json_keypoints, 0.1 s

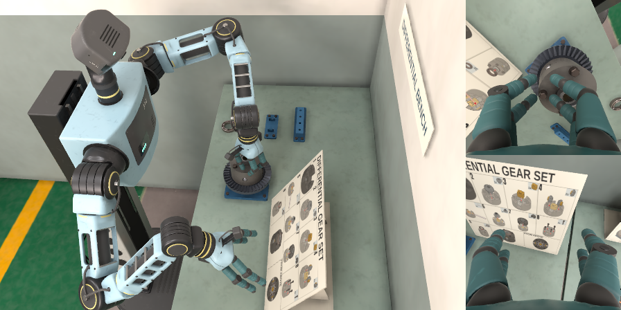R 469 -340 260, 69 19 -70, 27 -96 0, 112, tips 18 -66 131, 19 65 131, -19 65 132, -19 -66 131. L 415 47 145, 0 0 -100, -76 65 0, 18, tips 19 17 131, 19 -17 131, -19 -18 131, -19 17 131. Base. Camera 576 -836 1223, -16 64 -75, 99 14 -8
{"right": {"points": [386.7, -362.9, 344.0, 451.6, -276.8, 259.7, 486.5, -403.8, 259.8], "thumb": [18.5, -65.5, 131.2], "index": [18.6, 65.5, 131.0], "middle": [-18.6, 65.3, 131.6], "ring": [-18.6, -65.8, 131.2]}, "left": {"points": [414.6, 46.7, 265.0, 400.1, 59.2, 145.0, 429.3, 34.4, 145.0], "thumb": [18.9, 17.3, 130.8], "index": [18.6, -17.2, 130.8], "middle": [-18.6, -17.6, 131.1], "ring": [-18.6, 17.4, 130.7]}, "base": [0.0, 0.0, 0.000]}

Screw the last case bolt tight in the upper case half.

{"right": {"points": [386.6, -362.9, 343.8, 451.7, -277.0, 259.7, 486.5, -403.5, 259.7], "thumb": [18.4, -65.7, 131.2], "index": [18.6, 65.2, 130.9], "middle": [-18.6, 65.2, 131.5], "ring": [-18.6, -65.6, 131.2]}, "left": {"points": [425.8, 42.5, 265.5, 406.5, 43.4, 145.5, 445.0, 42.1, 145.5], "thumb": [18.9, 17.4, 130.9], "index": [18.6, -17.5, 130.9], "middle": [-18.6, -18.5, 131.5], "ring": [-18.6, 18.3, 131.0]}, "base": [-0.1, 0.0, 0.000]}
